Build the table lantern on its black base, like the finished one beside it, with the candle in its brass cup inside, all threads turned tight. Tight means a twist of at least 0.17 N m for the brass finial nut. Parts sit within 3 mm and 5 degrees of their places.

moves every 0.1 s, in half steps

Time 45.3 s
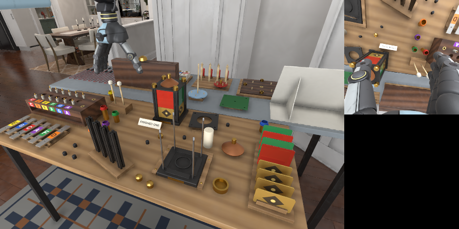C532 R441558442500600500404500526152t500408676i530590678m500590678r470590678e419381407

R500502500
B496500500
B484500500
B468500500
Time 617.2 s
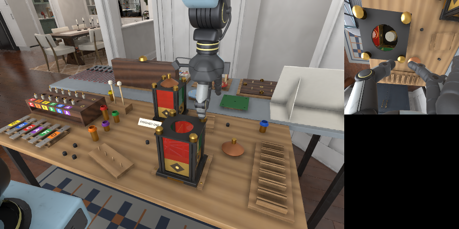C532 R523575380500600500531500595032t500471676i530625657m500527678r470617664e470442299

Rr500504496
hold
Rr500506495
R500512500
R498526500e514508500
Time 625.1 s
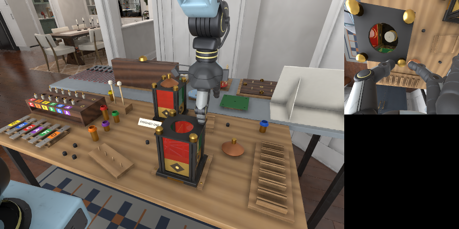C532 R522581380500600500530500595033t500471675i530624657m500527678r470623659e473443301

R500508500
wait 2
R500504500
hold
R500504500
hold
Rt500501501
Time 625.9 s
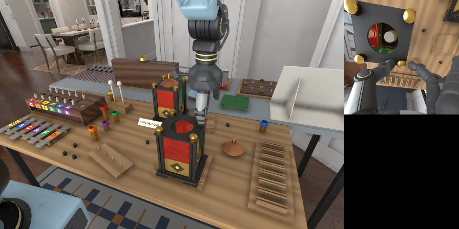C532 R522581380500600500530500595032t500471676i530624657m500527678r470623659e473443301

hold
hold
R500504500
hold
R500504500
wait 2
Rt500504500m500497501r500502498
Rt500508500m500494501
Rt500511500m500491500
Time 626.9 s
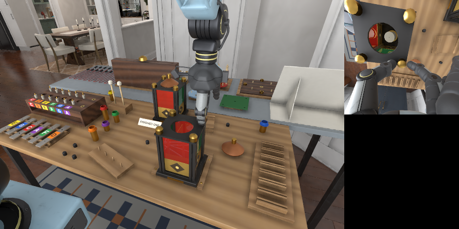C532 R522581380500600500530500595027t500474676i530624657m500525679r470622659e473443301

Rt500506500m500494500
Rt500501499m500497499
Rt500510496i500497503m500482493r500500499
Rt500521491i500493506m500468485r500497502
Rt500528487i500493506m500460478r500494505
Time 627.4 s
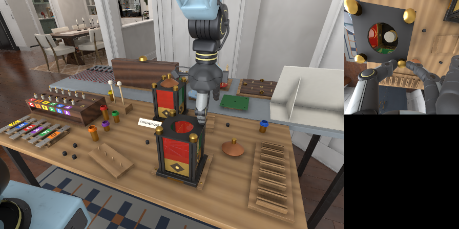C532 R522581380500600500530500595018t500478676i530622660m500520678r470618663e473443301

Ri500492506r500494505
Ri500492506m500460478r500495503
Ri500492506r500496503
Ri500492505r500496503
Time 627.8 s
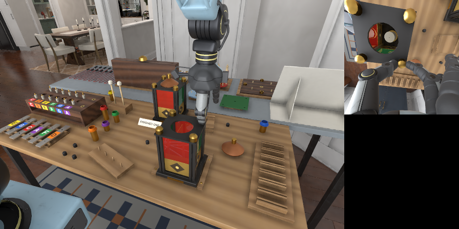C532 R522581379500600500530500595017t500479675i530612667m500520678r470610668e473443301

Ri500492505r500494503
R500502500500504500500i500493504r500498501
R500502500500522500500i500493504r500499501
R500500500500542500500i500494503r500495503
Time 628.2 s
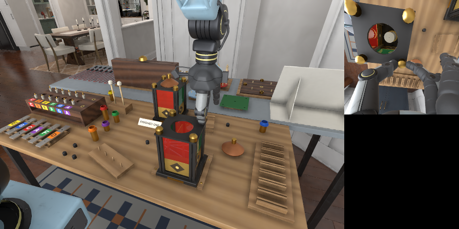C532 R522581380500600500535501594017t500479675i530603673m500520678r470607670e473443302

R500498500502554500500i500495502r500496502
R500498500502552500500i500496502r500499500
R500498500500536500500i500496502r500499500
Rr500496502
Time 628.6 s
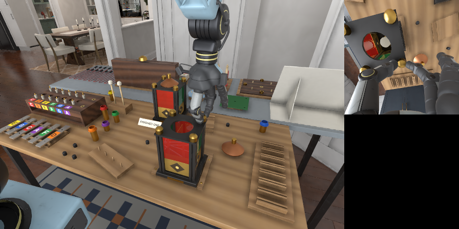C532 R523581379500600500563500578017t500479675i530597676m500520678r470603673e470442304

R498500502
Rr500495502
hold
R498500502500506500500
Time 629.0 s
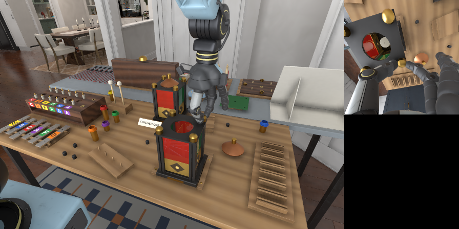C532 R523581379500600500564500577017t500479675i530595676m500520678r470597675e470442304

R498500502500516500500i500499500r500497501
R498500502500524500500
R496498503502528500500
R497498505502524500500
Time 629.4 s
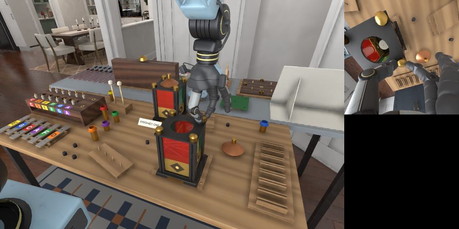C532 R523581379499600500575500566017t500479675i530594676m500520678r470594676e469442305

hold
hold
hold
R498502500500500500500
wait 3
R500502500
hold
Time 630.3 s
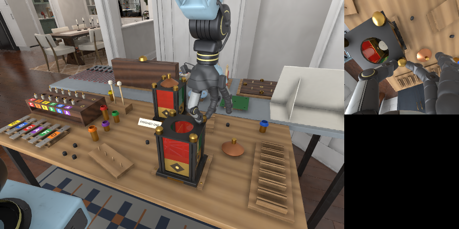C532 R523581379499600500577500563016t500480675i530594676m500519678r470594676e468442305

hold
hold
hold
R500502500
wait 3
Rt500516494m500474489
Rt500503499m500495499
Rt500499500m500501500
hold
Rt500500499
Rt500499500m500500499
Rt500496500m500503500
Rt500494500i500514493m500505500r500514493
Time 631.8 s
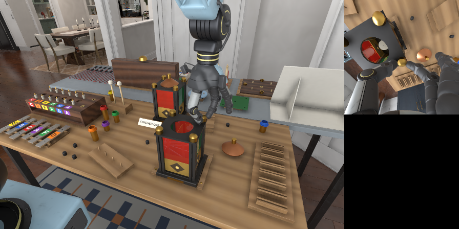C532 R523581378499600500577500563022t500477675i530594676m500522678r470594676e468442305

Rt500493500i500520489r500520489
Rt500494500i500519488r500520488
Ri500515489r500516489
Rt500500501i500511491r500511491
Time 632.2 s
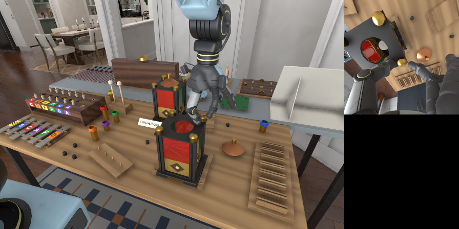C532 R523581378499600500577500563033t500470675i530616664m500527678r470617663e468442305

R498502502i500508494r500507494
R497498507i500505496
R495498509t500501500
R497496505r500505496
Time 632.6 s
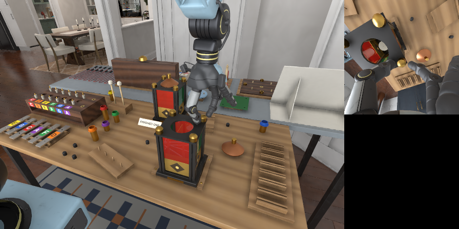C532 R523581379499600500577500563033t500471676i530623658m500527678r470621660e468442306

R498488500500498500500i500502498
R500464500500494500500r500503497
R494446499500478500500i500504496r500501499
R481446493500448500500
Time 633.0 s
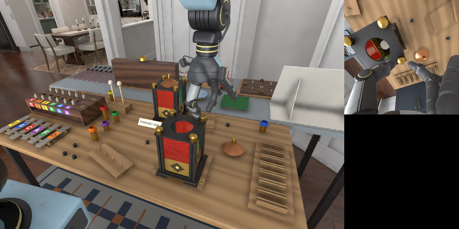C532 R523576380500600500576500566032t500471676i530622659m500527678r470625657e465440304

R470460486500424500500
R466474485500412500500
R464484485500408500500i500504496e473486469
R464490485500408500500e478488471
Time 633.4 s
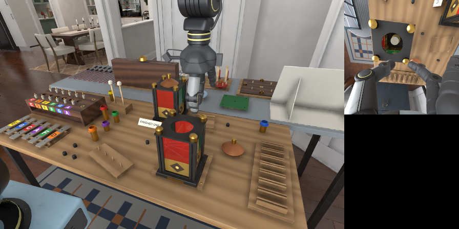C532 R516568377500600500525500597032t500471676i530622659m500527678r470625657e458436298

R463494483500410500500e478490473
R466496485500410500500
R464498485498408500500
R466500487498408500500
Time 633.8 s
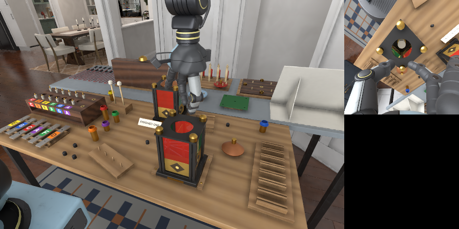C532 R509566374500600500463500593032t500471676i530622659m500527678r470625657e454435293

R468502486500410500500
R468502486500410502500e481494478
R467504484500410502500e485494478
R466506485498408500500e483494480
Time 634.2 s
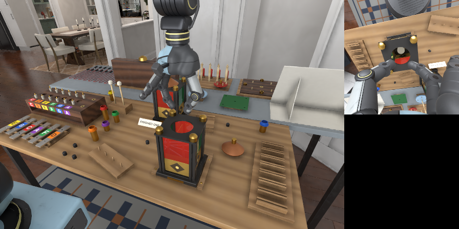C532 R502566371500600501415500553032t500471676i530622659m500527678r470625657e450433290

R464508485500408500500
R462510485500406500500
R463512483500406500500
R461516483500406500500e489496479
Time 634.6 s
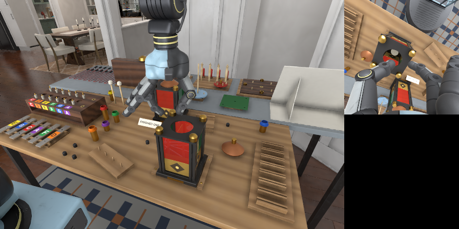C532 R495568368500600500400500490032t500471676i530622659m500527678r470625657e446432286

R462522485500408500500e503500475
R466528485498414502500e518506473
R476532489498432500500e529510478
R485530496500454500500e534510485
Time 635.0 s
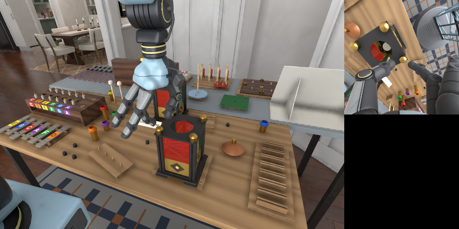C532 R488572365500600500422500437032t500471676i530622659m500527678r470625657e450433282

R494522499500476500500e523506491
Re508502497
hold
hold
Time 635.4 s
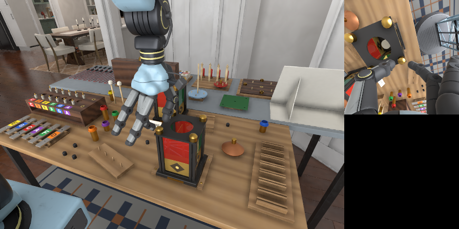C532 R487575365500600500430500429032t500471676i530622659m500527678r470625657e453434281

hold
R498516502
R496530503
R496536503
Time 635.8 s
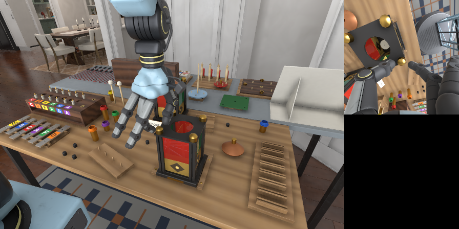C532 R487578365500600500430500429032t500471676i530622659m500527678r470625657e456435282

R498532502
R498520500
R500510500
hold
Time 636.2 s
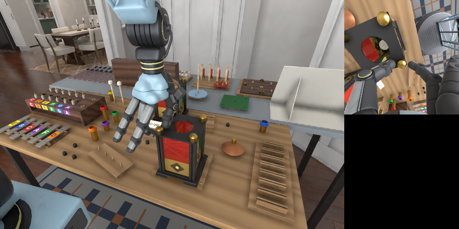C532 R486581365500600500430500429032t500471676i530622659m500527678r470625657e459436283

hold
Rt500503500i500503497m500496500
Rt500507500m500493500
Rt500510500m500490500
Rt500502500i500503497m500496499r500499501
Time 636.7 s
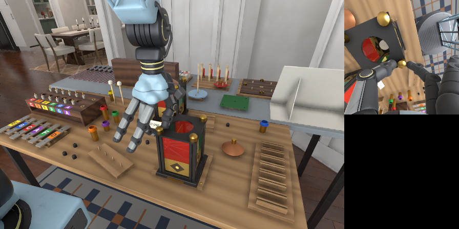C532 R486581365500600500430500429024t500475676i530621660m500522678r470625657e459436283

Rt500509497i500501499m500484494r500496504
Rt500518492i500498502m500470486r500493506
Rt500526488i500494504m500461479r500493506
Ri500493506r500492506
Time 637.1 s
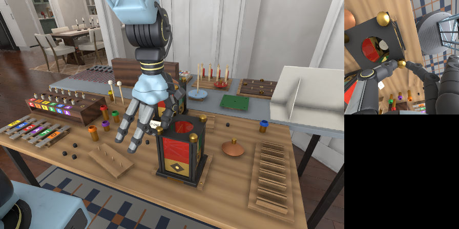C532 R486581365500600500429501429018t500478675i530617663m500519678r470619662e459436283

Rt500526489i500493505m500461479r500492506
Rt500525489i500496503r500492506
Ri500496502r500492505
Ri500496502r500492505
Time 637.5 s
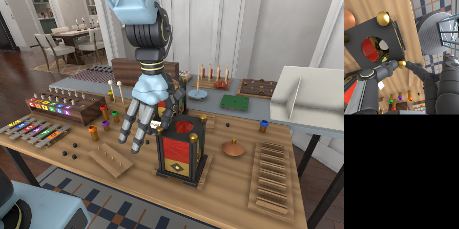C532 R486581365501600500429501429017t500478675i530609669m500519678r470609669e459436283

hold
R500502500500504502500i500494503r500494503
R500500500500522502500i500493504
R500500500500542500500i500493504r500495502
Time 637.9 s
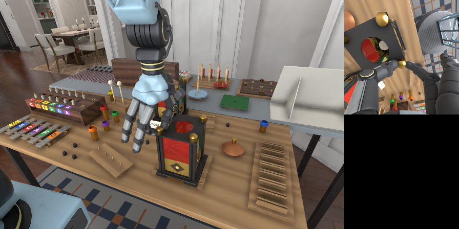C532 R486581365500600501426500433017t500478675i530603673m500519678r470601673e458436283

R500498500498554500500i500494503r500495502
R500498500500554500500r500495502
R500498500500538500500
Ri500497501
